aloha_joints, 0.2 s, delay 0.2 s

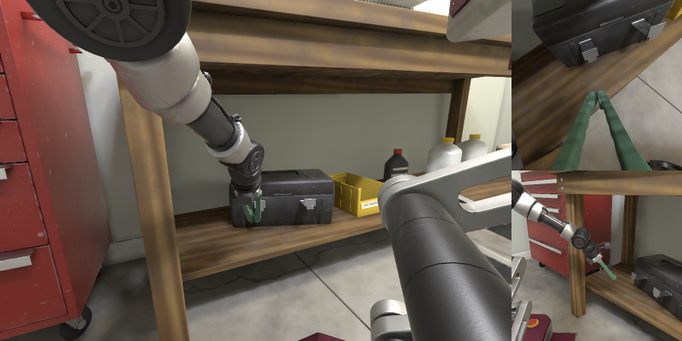R joints -6 115 -60 79 -44 -24 -30, 486 -423 134, 18 -57 -80, -96 -27 -2, 0. Torso joints 32. Camera 217 149 418, 40 -89 -23, -91 -40 -4
[-0.102, 2.005, -1.048, 1.386, -0.767, -0.420, -0.526, 0.00, 0.032]

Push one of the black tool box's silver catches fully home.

[0.065, 2.040, -1.087, 1.237, -0.653, -0.442, -0.809, 0.00, 0.033]
